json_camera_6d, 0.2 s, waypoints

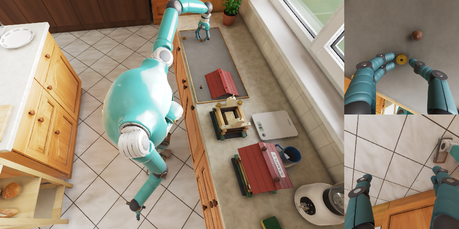R -217 656 1299, 1 50 87, 18 -85 49, 126, tips 0 -75 146, 12 74 147, -12 74 147. L 229 -586 1418, 0 51 86, 76 56 -33, 30, tips 0 25 145, 12 -23 147, -12 -23 146. Base. Camera 1866, 0 -50 -86
{"right": {"position": [-0.217, 0.656, 1.299], "rotation": [-0.983, -0.154, 0.098, 0.182, -0.853, 0.489], "gripper": 0.126, "thumb": [0.000, -0.075, 0.146], "index": [0.012, 0.074, 0.147], "middle": [-0.012, 0.074, 0.147]}, "left": {"position": [0.229, -0.586, 1.418], "rotation": [0.652, -0.653, 0.385, 0.758, 0.563, -0.330], "gripper": 0.030, "thumb": [0.000, 0.025, 0.145], "index": [0.012, -0.023, 0.147], "middle": [-0.012, -0.023, 0.146]}, "base": [0.000, 0.000, 0.000]}

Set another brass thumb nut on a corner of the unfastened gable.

{"right": {"position": [-0.217, 0.656, 1.299], "rotation": [-0.983, -0.154, 0.098, 0.182, -0.853, 0.489], "gripper": 0.126, "thumb": [0.000, -0.075, 0.146], "index": [0.012, 0.074, 0.147], "middle": [-0.012, 0.074, 0.147]}, "left": {"position": [0.228, -0.581, 1.426], "rotation": [0.652, -0.654, 0.384, 0.758, 0.562, -0.330], "gripper": 0.030, "thumb": [0.000, 0.024, 0.146], "index": [0.012, -0.024, 0.147], "middle": [-0.012, -0.023, 0.146]}, "base": [0.000, 0.000, 0.000]}
